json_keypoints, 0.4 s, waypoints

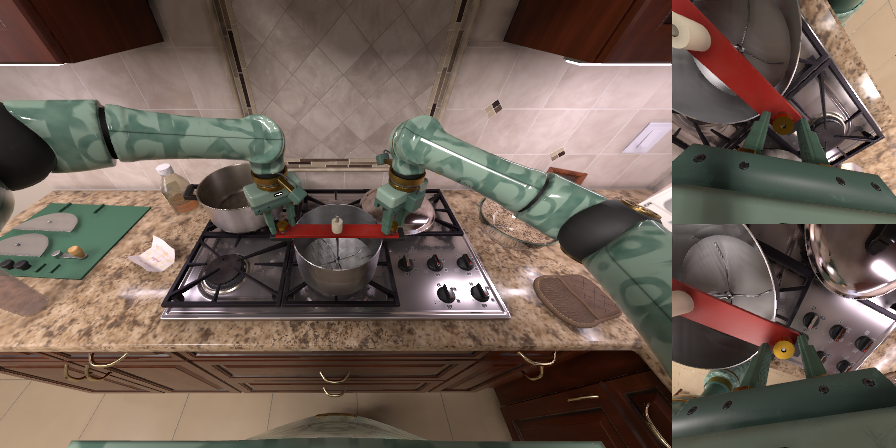R 496 -138 208, 0 1 -100, 61 -79 0, 38. L 496 131 208, 0 0 -100, -56 83 0, 38. Base. Head 0 45. Camera 112 0 593, 71 0 -71, 0 -100 0
{"right": {"points": [495.6, -138.5, 327.5, 478.2, -114.5, 207.7, 513.8, -160.7, 207.4]}, "left": {"points": [496.2, 131.2, 328.0, 479.5, 155.5, 208.1, 512.0, 107.0, 207.9]}, "base": [0.0, 0.0, 0.000], "head": [0.001, 0.784]}

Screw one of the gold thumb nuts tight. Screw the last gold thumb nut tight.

{"right": {"points": [496.3, -138.8, 327.7, 468.3, -129.8, 207.8, 524.4, -145.3, 207.7]}, "left": {"points": [496.9, 131.5, 328.6, 468.9, 140.8, 208.7, 524.1, 121.8, 208.5]}, "base": [0.0, 0.1, 0.000]}
